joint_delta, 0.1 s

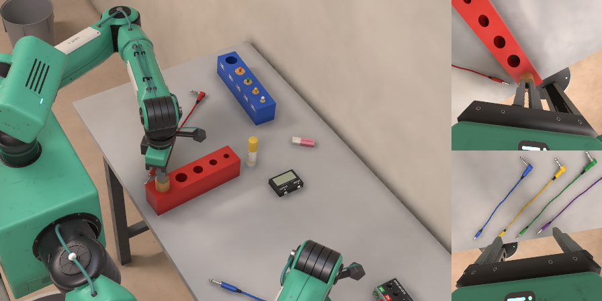R joints 104 88 -92 120 -84 100 -148, 425 -474 966, 0 0 -100, 0 -100 0, 110. L joints 86 26 -83 130 91 -96 63, 370 45 912, -1 0 -100, -65 -76 1, 9. Torso joints 544. Base. Camera -82 -957 2205, 36 57 -74, 87 -50 4

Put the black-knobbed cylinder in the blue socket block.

L540505546486569473489491 B500500500
